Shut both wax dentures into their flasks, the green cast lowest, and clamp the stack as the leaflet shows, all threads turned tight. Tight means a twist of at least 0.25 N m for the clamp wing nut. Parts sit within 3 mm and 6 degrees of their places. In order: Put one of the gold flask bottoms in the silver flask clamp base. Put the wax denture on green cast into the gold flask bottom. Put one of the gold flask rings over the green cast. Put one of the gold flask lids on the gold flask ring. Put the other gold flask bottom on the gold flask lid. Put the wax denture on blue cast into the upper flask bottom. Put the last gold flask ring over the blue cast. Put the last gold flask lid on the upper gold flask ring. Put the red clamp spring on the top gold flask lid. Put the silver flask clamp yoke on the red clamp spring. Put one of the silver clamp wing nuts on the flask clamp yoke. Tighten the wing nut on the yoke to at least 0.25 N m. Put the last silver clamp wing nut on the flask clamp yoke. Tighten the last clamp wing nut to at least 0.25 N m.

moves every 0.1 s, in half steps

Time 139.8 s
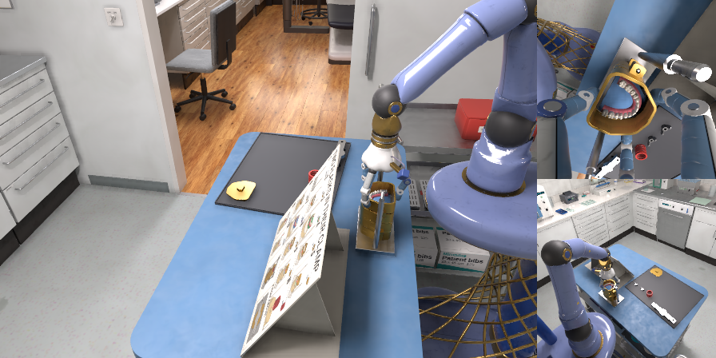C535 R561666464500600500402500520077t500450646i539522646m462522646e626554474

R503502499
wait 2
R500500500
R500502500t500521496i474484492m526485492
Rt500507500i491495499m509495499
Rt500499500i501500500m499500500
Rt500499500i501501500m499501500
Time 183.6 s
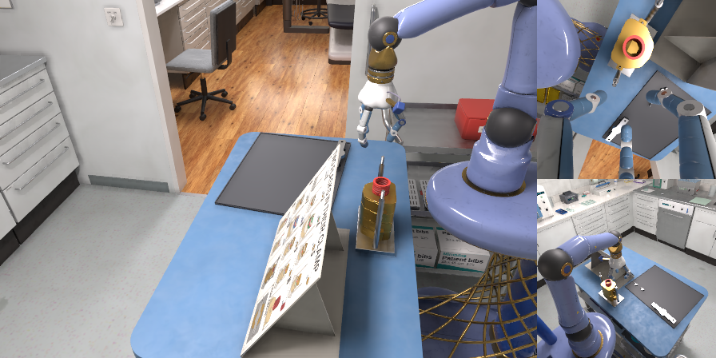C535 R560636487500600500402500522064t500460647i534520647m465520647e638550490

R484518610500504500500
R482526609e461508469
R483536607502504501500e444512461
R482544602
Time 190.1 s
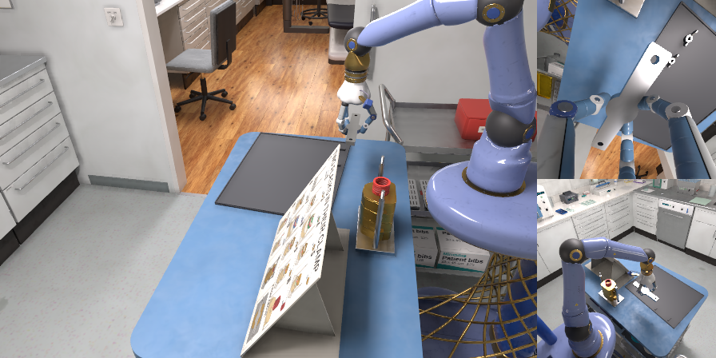C535 R554650523499600501404499527036t500466646i519512645m481512645e617556481

R515442403498498499500i476481483m524479482
R514444401498496499500
R514454398
R513462395499498497500
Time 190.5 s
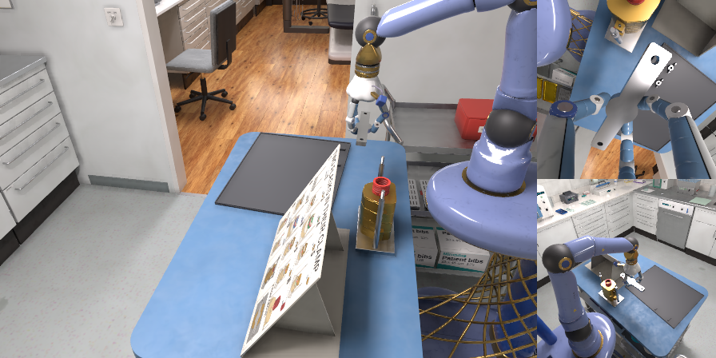C535 R556639503499600501403499525036t500466646i519512645m481511645e633551485

R515472392499498497500
R516478387498496499500
R516486387
R515492392498498499500i477480484
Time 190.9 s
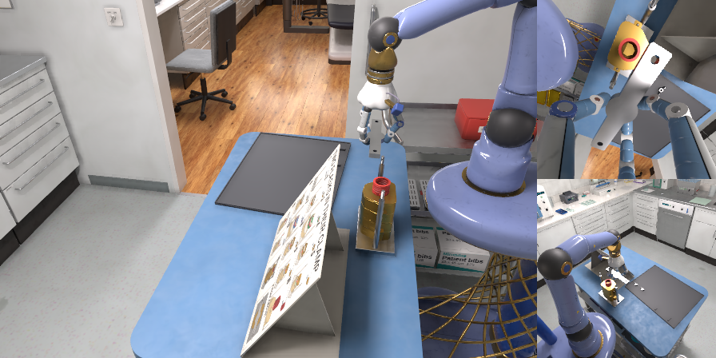C535 R560635480499600501403499524036t500466646i519512645m481511645e638550489

R513512407
R509528425
R505532458
R503526483
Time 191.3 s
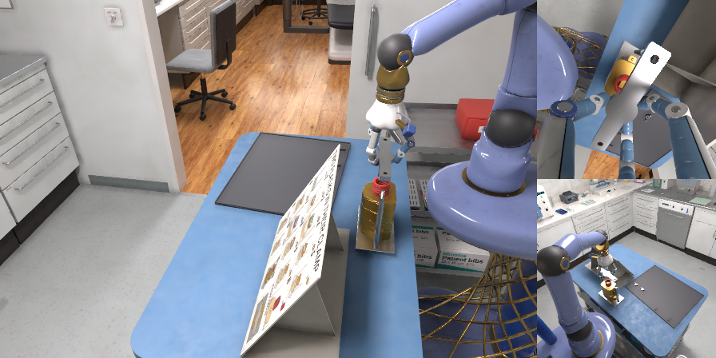C535 R561640464500600501403500523036t500466646i519511645m481511645e637550483

R502516497
R501506498
R500502500
Ri477481484m523479483
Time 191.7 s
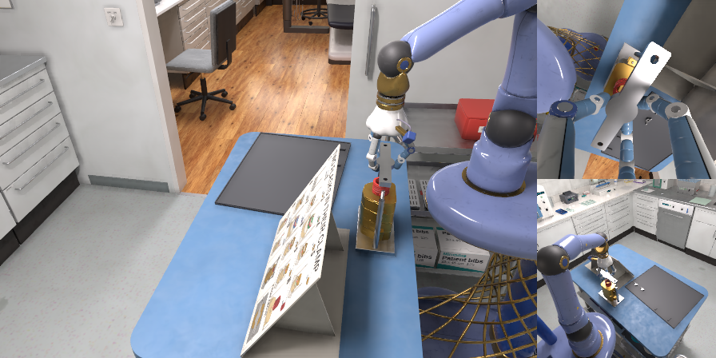C535 R562642464500600500403500523036t500466646i519511645m481511645e636551482

hold
hold
R500504500500498500500
R498512499500496500500
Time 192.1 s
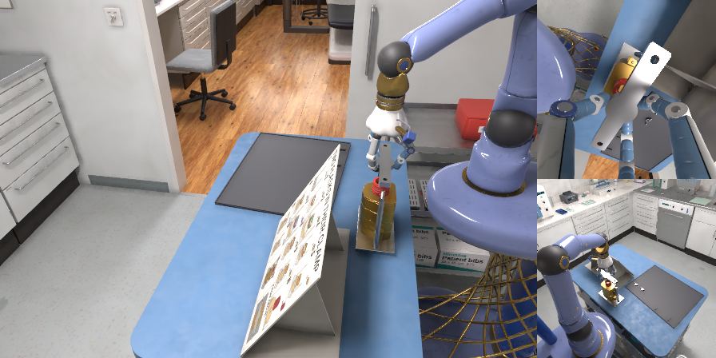C535 R562643464500600500403500523036t500466646i519511645m481511645e636551482

R498516499i478480484
R500514500
R502510501
R502508501e498502487
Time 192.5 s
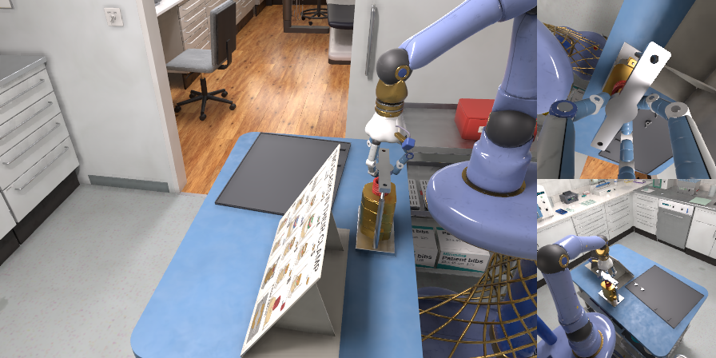C535 R561646464500600500402500522036t500466646i520511645m481511645e635551480

R500506500
R500506500
Rt500528488i479481485m522479483
R500500500
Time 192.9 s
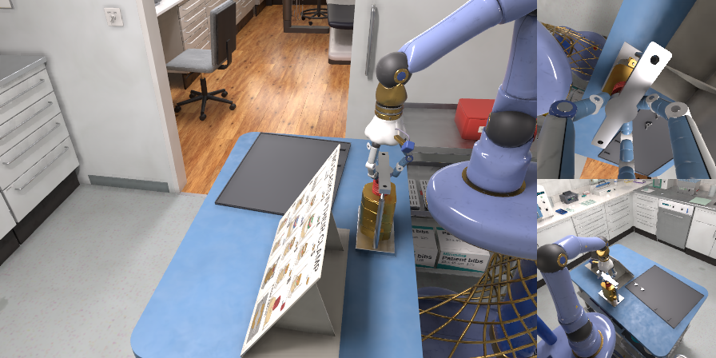C535 R561648464500600500402500522036t500466646i519510645m481511645e635551479

hold
hold
R503498499500498500500
R503498499500496500500
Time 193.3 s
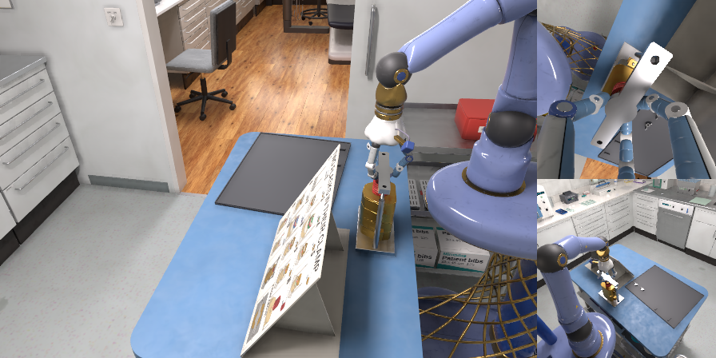C535 R561648464499600500402500521036t500465646i519510645m481510645e635551479

R500498500500500500500
R497498501501506498500
R500498500501500498500i480481487m522480484
R506498499500492500500
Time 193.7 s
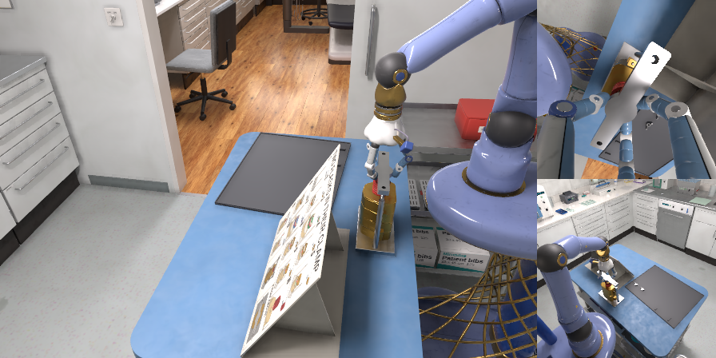C535 R561648464500600500402500522036t500465646i519510645m481510645e634551478

R502498501500500500500
R497498501500510500500
R497500501500506500500
R502500501500496500500
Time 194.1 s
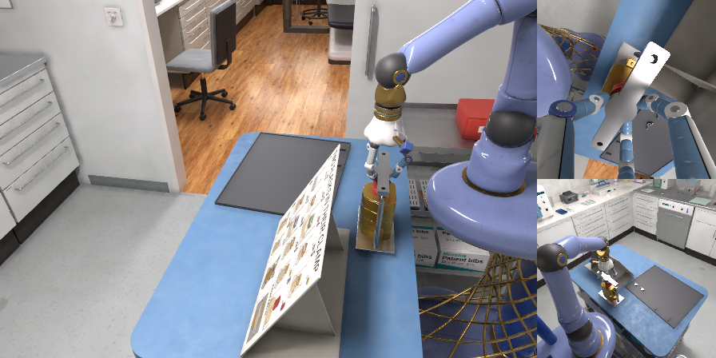C535 R561649464500600500403500524036t500465646i519510645m481510645e634551478

hold
hold
hold
R501506498
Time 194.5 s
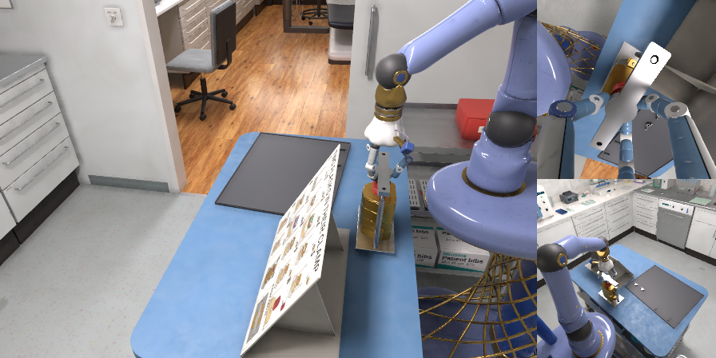C535 R561649464500600500402500522036t500465646i519510645m481510645e634551478

R500514500
R500518500i481481486m521479484
R500516500
R502512501
